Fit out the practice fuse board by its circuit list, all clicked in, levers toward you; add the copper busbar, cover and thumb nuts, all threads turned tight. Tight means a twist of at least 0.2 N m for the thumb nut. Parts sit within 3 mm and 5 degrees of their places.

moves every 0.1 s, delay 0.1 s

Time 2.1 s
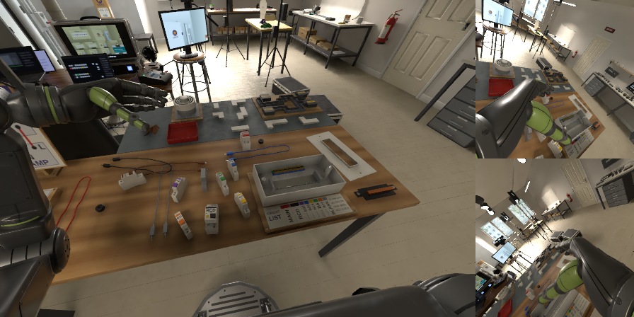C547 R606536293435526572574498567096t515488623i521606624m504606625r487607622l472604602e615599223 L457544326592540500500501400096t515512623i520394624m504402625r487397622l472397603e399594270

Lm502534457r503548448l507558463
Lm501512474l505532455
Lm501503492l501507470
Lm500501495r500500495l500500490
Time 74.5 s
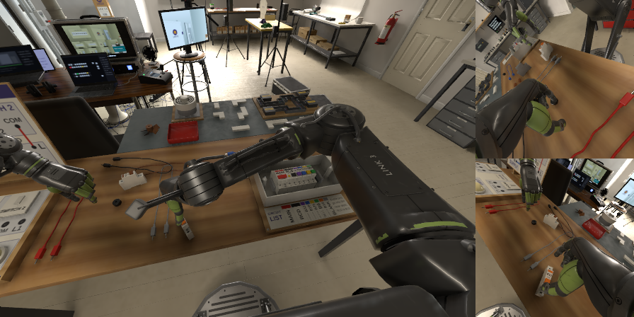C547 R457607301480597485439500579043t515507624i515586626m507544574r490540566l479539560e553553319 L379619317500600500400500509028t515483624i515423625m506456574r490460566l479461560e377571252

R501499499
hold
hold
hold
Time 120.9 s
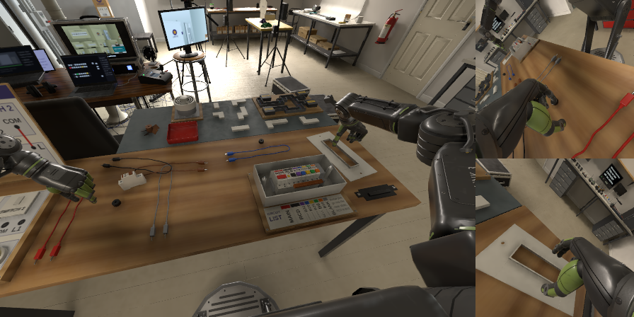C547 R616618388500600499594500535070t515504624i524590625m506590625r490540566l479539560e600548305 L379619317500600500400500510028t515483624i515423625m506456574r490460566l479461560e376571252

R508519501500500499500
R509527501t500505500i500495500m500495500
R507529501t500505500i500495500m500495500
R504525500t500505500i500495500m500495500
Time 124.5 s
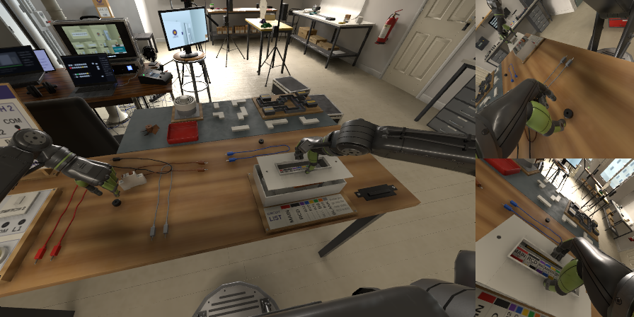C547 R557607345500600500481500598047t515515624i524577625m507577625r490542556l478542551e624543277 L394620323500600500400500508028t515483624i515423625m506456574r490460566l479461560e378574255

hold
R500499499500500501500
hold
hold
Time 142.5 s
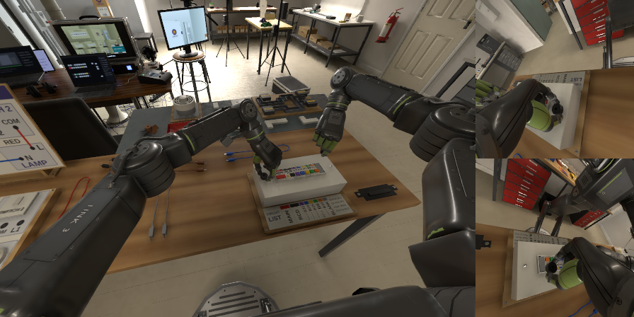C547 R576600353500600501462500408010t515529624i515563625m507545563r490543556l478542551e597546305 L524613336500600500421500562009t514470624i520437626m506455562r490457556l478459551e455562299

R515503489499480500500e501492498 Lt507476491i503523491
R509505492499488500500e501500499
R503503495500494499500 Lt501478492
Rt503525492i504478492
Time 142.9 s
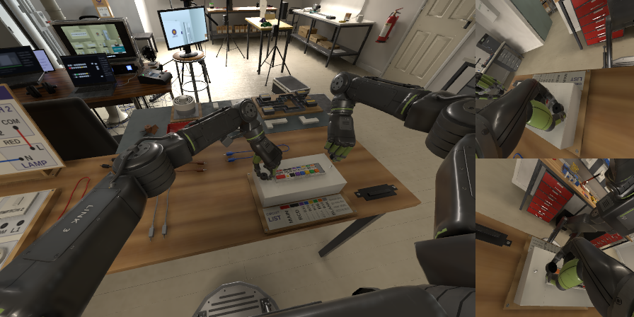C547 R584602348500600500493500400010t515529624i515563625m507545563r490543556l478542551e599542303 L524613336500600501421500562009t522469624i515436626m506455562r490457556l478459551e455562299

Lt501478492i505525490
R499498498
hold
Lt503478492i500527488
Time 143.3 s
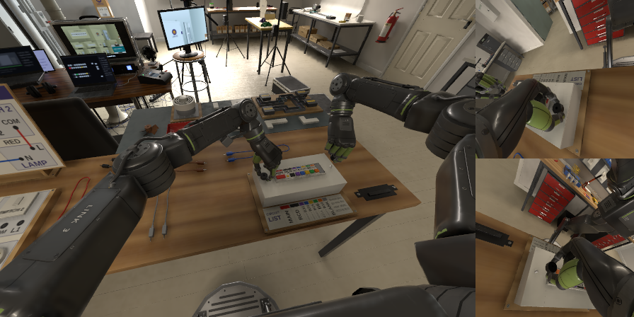C547 R584602348500600500493500400010t515530624i516564626m507545563r490543556l478542551e599542303 L524613336501600501421500561009t518469624i521436626m506455562r490457556l478459551e455562299

R498499498
R498499499 Lt506478492i497528487
Lt510477492i495528487
Lt512477491i495527487
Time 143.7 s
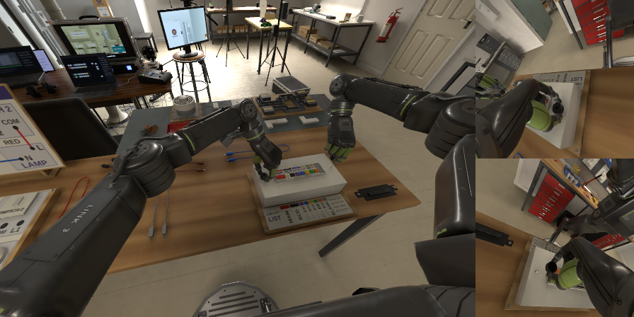C547 R584602349500600500493500400010t515530624i516564626m507545563r490543556l478542551e599542303 L524613336500600501421500561009t514469624i523437626m506455562r490457556l478459551e455562299

Li501526489
Li504523491
R500501499 Lt501488497i502512496
R501505499 L497499497500499500500t497501500i500501500
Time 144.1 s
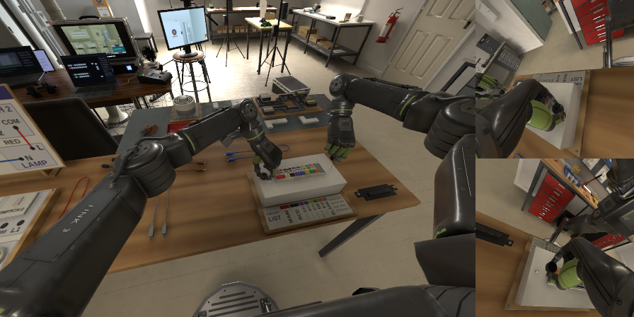C547 R584602349500600500493500400010t515530624i516564626m507545563r490543556l478542551e599542303 L524613336500600501421500561009t522469624i515436625m506455562r490457556l478459551e455562299

R504510499 L498499496500493500500t497503500i500499500
R506514500 L499499496500484500500t498505500i500497500
R505514501 L499499498500473500500t498507500i500495499m500500502r500501502l500501501e470500502
R502511500 L499499499500462500500t497505500i500495499m500501507r500504503l500502505
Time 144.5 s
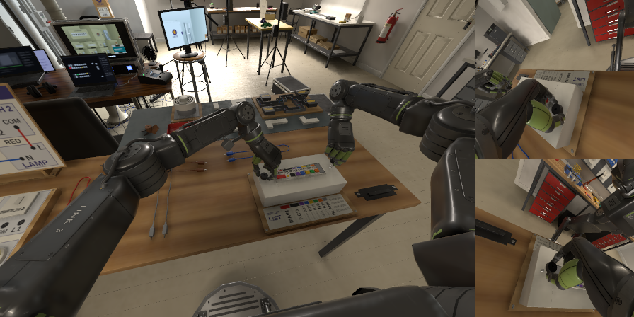C547 R587608350500600500493500400010t515530624i516564626m507545563r490543556l478542551e599544304 L524613336500600501412500548015t519473624i515433626m506455562r490457556l478459551e450563300

R500507499 L499499499500457499500i500497500m500502508r500501505l500501504e462490500
R500504499t503523492i503476491 L499498498500459498500m500501508r500501503
R499502498 L499498498500462499500t498500500m500500505r500499505l501501504
R499502498 L500498498500464499500m500500502l501501504
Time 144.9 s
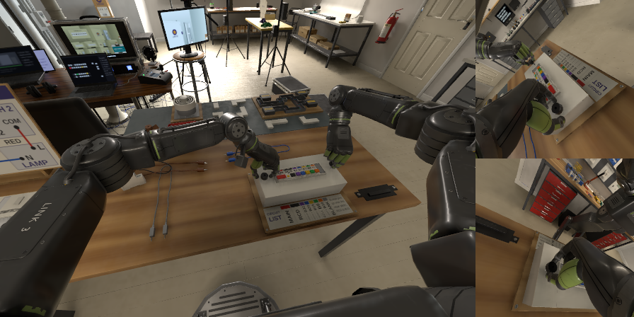C547 R588611350500600500493500400010t516530624i515564626m507545563r490543556l478542551e599547305 L524613336500600501400500490020t516477624i515428625m506457571r490459560l478460555e435559300

R500501499 L500498498500465499500m500500502l501501504e495485500
R500501499 L500499498499465499500r500500502e500503500
R499501499 L500499499500464499500e502519499
R498501498 L499499499500461500500e510521500
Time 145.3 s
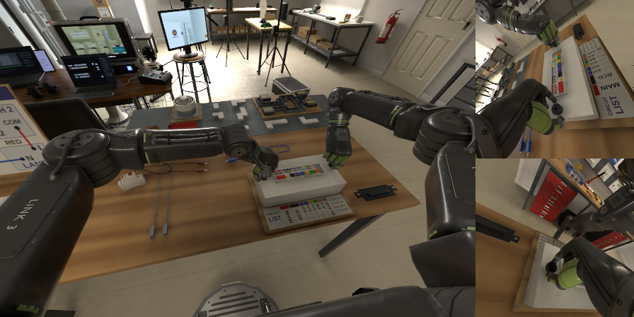C547 R588612350500600500493500400010t516530624i515564626m507545563r490543556l478542551e598547305 L524613336500600500419500442020t515477624i515429625m507457574r490459565l479461559e431554300

L499497500500456500500r500501501
L499498500500450500500
L500499499500445500500e542503503
L500499499500443500500
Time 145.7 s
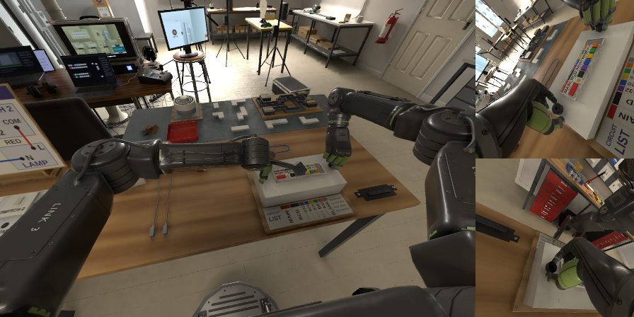C547 R587613350501600500493500400010t516530624i515564626m507545563r490543556l478542551e598547305 L524613336500600500472500404020t515477624i515429625m507457574r490460566l479461560e438560300

L499498499501448500500
L498498499501457501500
L498499498500474501500e526502496
hold
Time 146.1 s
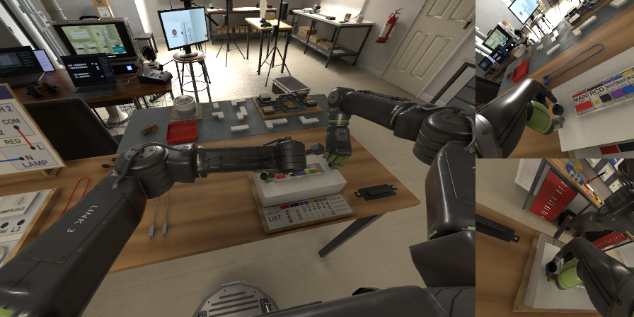C547 R587612350500600500493500400010t516530624i515564626m507545563r490543556l478542551e598547305 L524613336501600501536501407020t515477624i515429625m507457574r490460566l479461560e456563300

hold
hold
hold
hold
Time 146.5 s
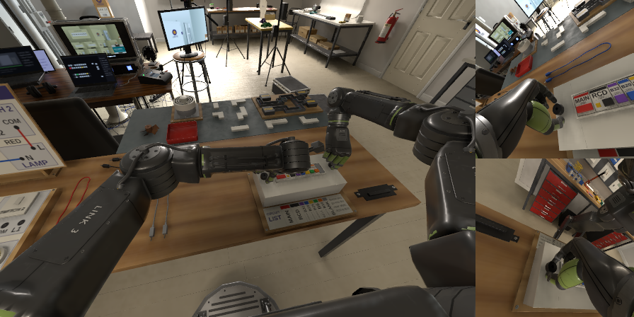C547 R587613350501600500493500400010t517530624i515563626m507545563r490543556l478542551e598547305 L524613336500600501543500410020t515477624i515429625m507457574r490460566l479461560e458563299

R500499499 L500499499
hold
L500499499
hold
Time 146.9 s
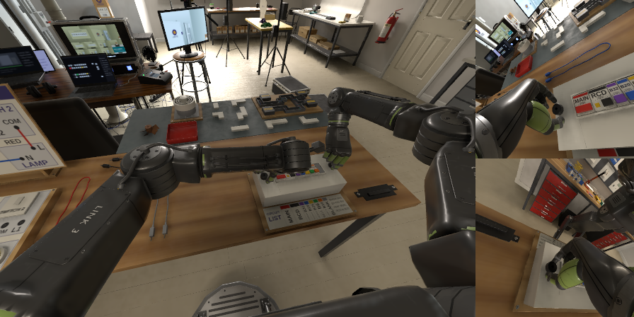C547 R587613350500600500493500400010t516530624i515564626m507545563r490543556l478542551e598548305 L524613336500600500543500410020t515477624i515429625m507457574r490460566l479461560e458563299

hold
Rt500523492
R500499499t501525491i505474490 L499500499t500496500i500505500
R500501499
R500502499500501501500i505473489 L499500499i500506500
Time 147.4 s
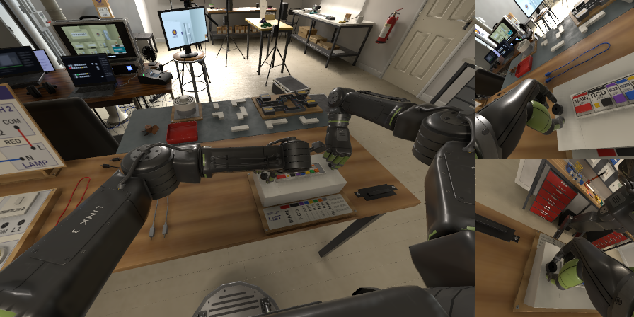C547 R588613350500600500493500400010t515530624i515564626m507545563r490543556l478542551e598548305 L524613336500600500543500410019t515477624i515429625m507457574r490460566l479461560e459563299

L499500499500501500500t500497501i500506500
R500500499500503500500 L499500499500502500500i500506500
R500500499500505500500 L499499499500503500500t500496500i500501499
R500500499500510500500 L499499499500507500500t500496499i501506499
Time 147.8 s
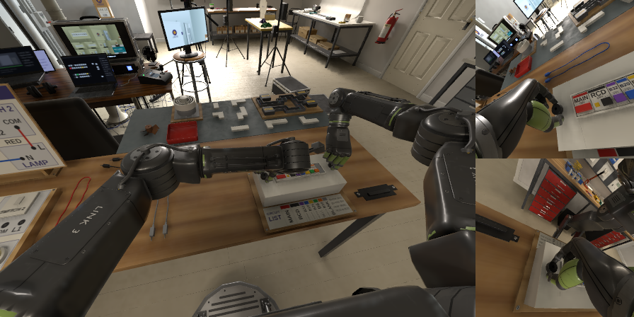C547 R588613350500600500491500400009t515530624i515564626m507545563r490543556l478542551e598548306 L524613336500600500542500409012t515473625i515435626m507457574r490460566l479461560e458563299

R500500499500519500500 L500499498500513500500t501486496i503515495m500500498r500500498l500499498
R499500499500530499500 L499499499500521500500t502478492i504525491m500500497r500500497l501500497
R500500499500541499500e515502489 L499499499500529500500t502475491i505528489m500500497l501500497e473495503
R500500499500547500500 L499499499500534500500m500500497r500500497l501500497
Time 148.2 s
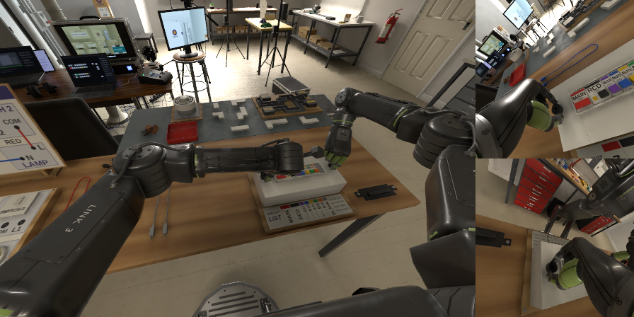C547 R588613350500600500465500406009t514530624i515564626m507545563r490543556l478542551e600550304 L524613336500600500524500403010t516471624i515436625m507457572r490460564l479461558e453562300

R500499499500550500500 L500499498500535500500i505526490m500500497r500500497
R500499499500550500500e531499470 L500499498500534500500m500500497l500500498e474496500
R500499498500550500500 L500499498500534500500m500500497r500500497l500500498
R500499498500550500500t504525490 L499499498500535499500
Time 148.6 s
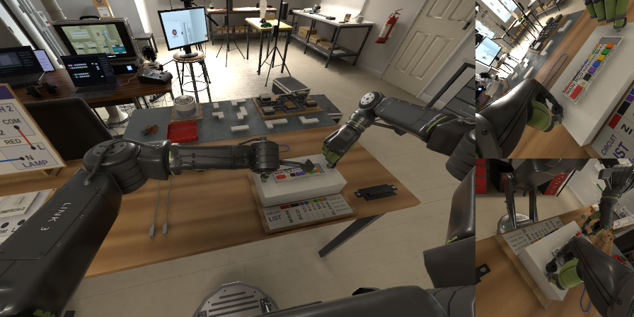C547 R588613350500600500413500451009t514530624i515564626m507545563r490543556l478542551e612549294 L525613336499600501474500403009t515471624i515436625m507456569r491460561l479461555e441560300

R500498498500549500500 L499499499500535499500m500500497r500499497l500499498
R500498498500549500500 L499499498500534500500
R500499498500550500500 L499499498500535500500m500500497r499499498
R499498498500547500500 L499499499500533500500m500499498r499499499l500499499
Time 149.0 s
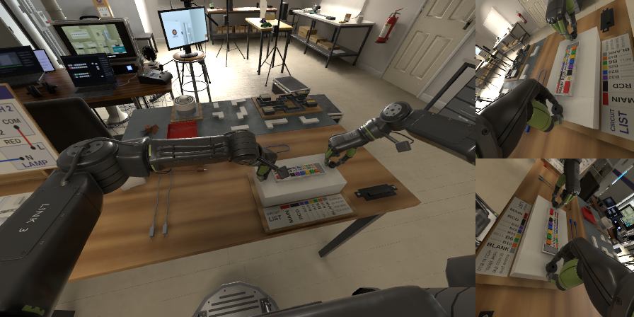C547 R588613350501600500402501521009t514530624i516564626m507545563r490543556l478542551e624549277 L525613336500600501430500429009t515471624i515436626m507456565r491459558l479460553e432560299

R499498498500543500500 L499499499500530500500
R499499498500540500500t505526491 L499499499500528500500
R499499498500537500500 L499499498500526500500m500499499r500498499l500499499
R499499498500536499500 L499499498500526500500
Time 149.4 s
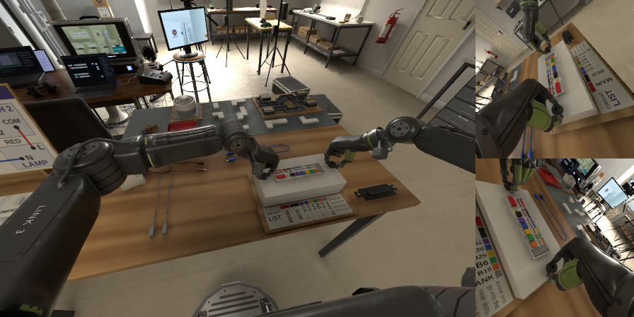C547 R588613351500600499435500576009t514530624i516564626m507545563r490543556l478542551e629550264 L524613336500600500406500466010t515471624i515437626m507455563r490459557l478459552e431561299

R498499498500536499500 L499499498500526500500
R498499498500536499500 L499499498500526501500
R499499498500536500500 L499499498501526501500
R499499498500539500500e495494516 L499500498501527500500e525495504
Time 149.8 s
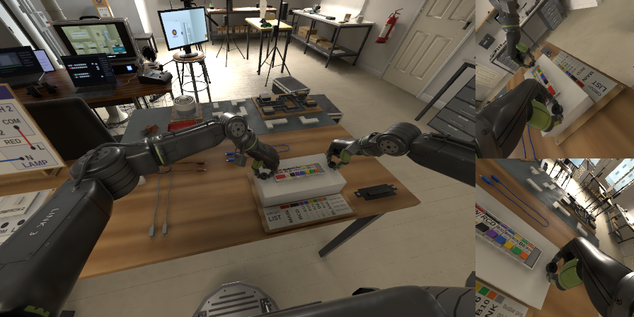C547 R588613350500600500482500598010t514530624i516563626m507545563r490543556l478542551e630551261 L524613336500600500400500504010t515471624i515437626m507455562r490457556l478458551e436565299

R498499498499545499500 L499499498500531500500
R498499498499546499500 L499499499500532501500t504475491e540492501
R498499499500541499500 L499499499500529500500
R498499499500530499500t506526491i504474490 L499499498501521500500
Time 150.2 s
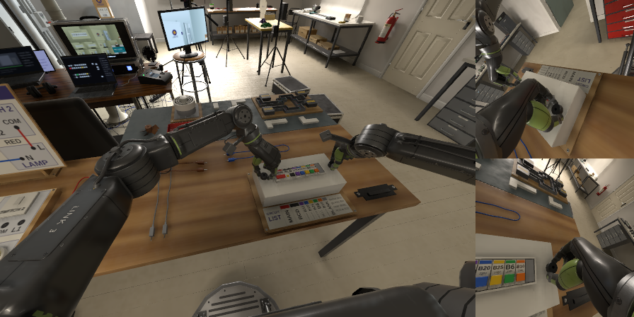C547 R588613350499600500542500591010t514530624i516563626m507545563r490543556l478542551e627548270 L524613336500600500411500545010t515471624i515437625m507455562r490457556l478458551e448563300

R498499499500515499500 L499499498501511500500
hold
Rt510526490i497474488
R497499500499500500500t513526491i495474488
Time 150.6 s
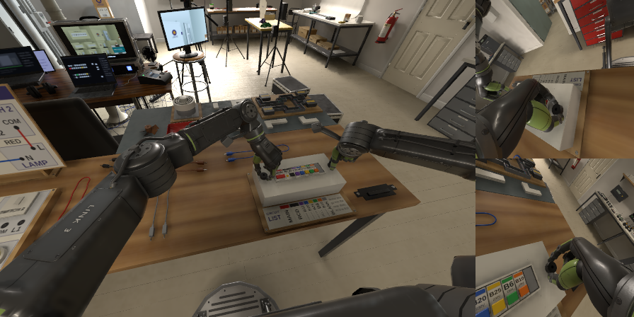C547 R588613350499600501565500576008t511530624i525561626m507545563r490543556l478542551e624547276 L524613336501600500422500562011t516472624i515437625m507455562r490457556l478458551e456562300

hold
Rt511527490i504476490 Lt502480494i503518494
Lt502481494i503517494
R499499499t505527490 Lt502480494i503518494
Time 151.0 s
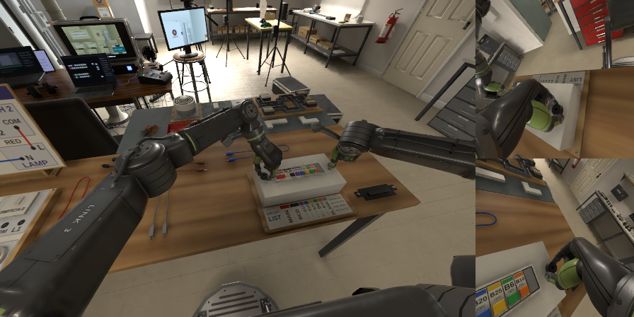C547 R588613350500600500565500576010t518529625i516563626m507545563r490543556l478542551e624547277 L525613336500600500421500562011t516472624i515437625m507455562r490457556l478458551e456562300

Ri500474489
hold
Li503519493
Ri504477491
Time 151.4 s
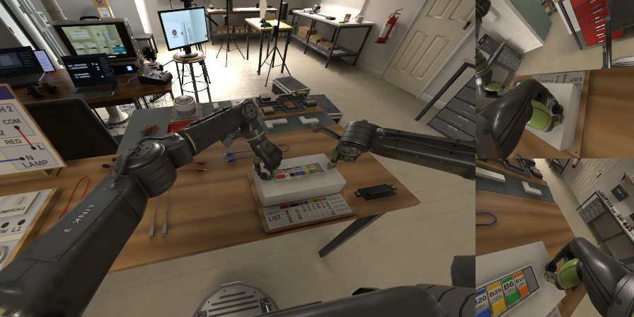C547 R588613350499600500565500576010t519529625i515562625m507545563r490543556l478542551e624547277 L525613336500600500421500562011t516472624i516437626m507455562r490457556l478458551e456562300

hold
R499499499
Rt502527490i505476490
hold
hold
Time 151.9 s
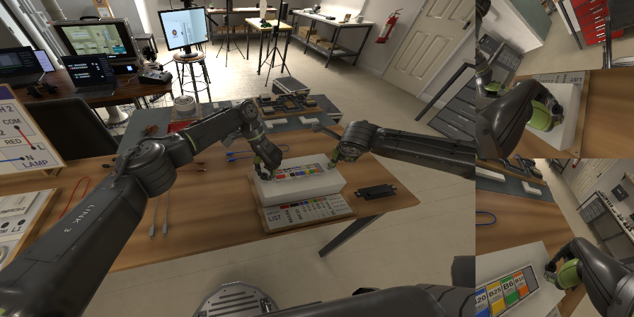C547 R589613350500600500565500576010t519529625i521563626m507545563r490543556l478542551e624547276 L525613336500600501421500562011t516472624i516437625m507455562r490457556l478458551e456562300

Ri495473487
Rt510527490i492473487
Rt513526490
Rt512525491i500475489 Lt502482494i502517494
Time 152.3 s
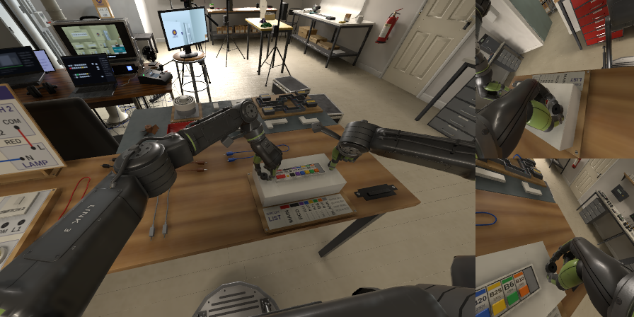C547 R588613350499600500565500576010t514529624i519562626m507545563r490543556l478542551e624547276 L525613336500600500421500562011t516472624i516437625m507455562r490457556l478458551e456562300

R498499499t502512497i500489497 L499499498500499500500t501492498i501508498
R496499500500498500500t493501499i504500500 L499499499t500501500i500499500
R496499501500492500500t492498499i505502500 L499499499500495500500t500502500i500497500
R497499500501483500500t495496500i503503500 L499499499500488500500t500504500i500496500
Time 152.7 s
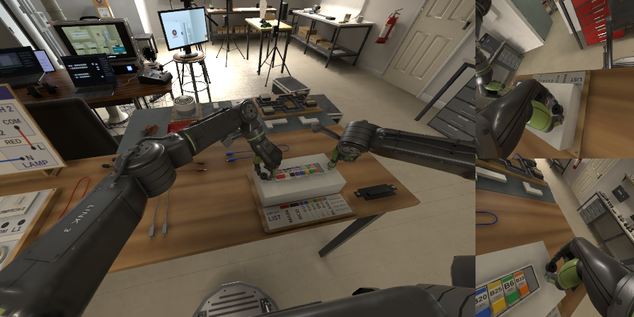C547 R588613350499600500563501578012t515528624i518565626m507545563r490543556l478542551e624547277 L525613336500600500420500561013t515473625i515436626m507455562r490457556l478458551e455562300

R499498499501470500500t499493500i501506500m500499504r500499502l500499502 L499499499500479500500t500506500i500493500m500501504r500501502l500501501
R500498498500458500500t501495500i498507500m500498507r500498506l500499503 L499499498500470500500t500503500m500501506r500500504l501502505
R500498498500455500500t501498500i496504500m500498508r500499504 L499498497500468499500i500497500r500501504l500501504e465499500
R500498499501458501500t501500500m499500506r501497504l501499505 L499498498501471499500m499500506r500502506l501502504
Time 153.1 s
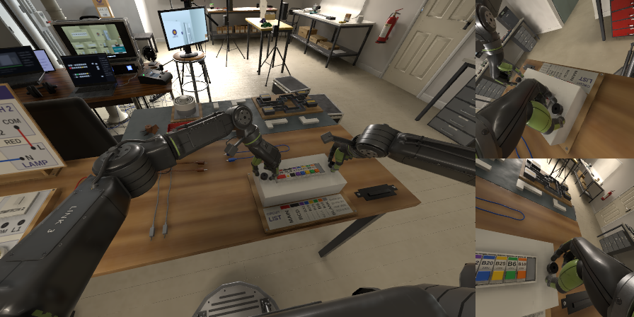C547 R588614350500600499528501596020t513522624i519570626m507544566r490542558l478541553e628549267 L525613336499600500407499536020t515478625i515429626m507456566r490458558l478459552e445564300

R500498500501462501500t501501500m499501504r501498504l501499504 L499498499500473499500m499500505r500501504l501502503
R500498500501464500500m500501503l501499504 L499499499500474499500m500501505l501501503
R500498499501465500500i499499499m500500502r500500502 L499499499500475500500r500500502
R499498499501465500500r500500502 L499499499500475500500m500500502r500500502e493484501
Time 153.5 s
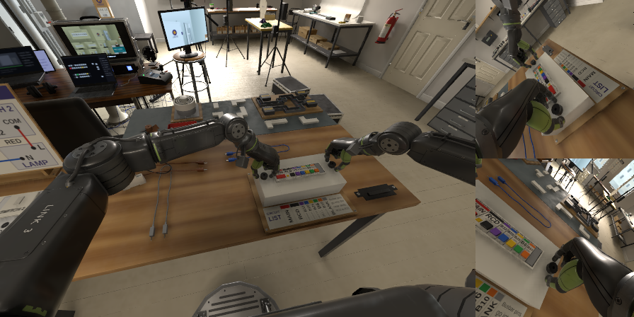C547 R588613351500600499470501596020t515523624i516571626m506544573r491539564l479539558e630550262 L525613336500600501400500495020t515478624i515429626m506456572r490459563l479462557e434561300

R499499499501464501500i499500500l500500501 L499498499500475499500l500500501
R499498499500462501500r499501501 L499498498500474499500r500501501l500500501e496492500
R498498499501461500500 L499499498500472500500r500501501l500500501e499508499
R497498499501456500500 L500500499500469500500e503515499
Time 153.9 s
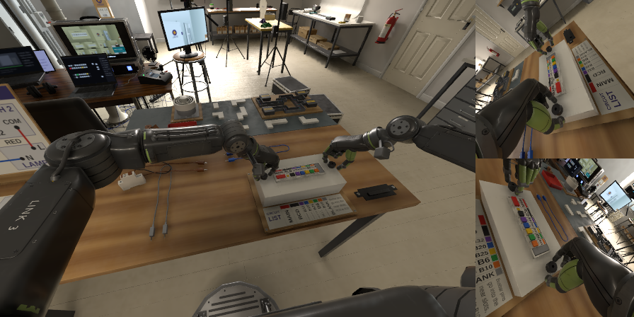C547 R588613351500600499422500562020t515523624i515571626m506543574r490540565l479539560e629550266 L524613336500600501411500455020t515478624i515429626m506456574r490459565l479461559e430556300

R498498498501450501500 L499499500500465499500
R498498498501445501500 L499499499500461499500
R498499499501444500500 L500498499500460500500
R499499499501444500500e465502548 L500498499500460500500
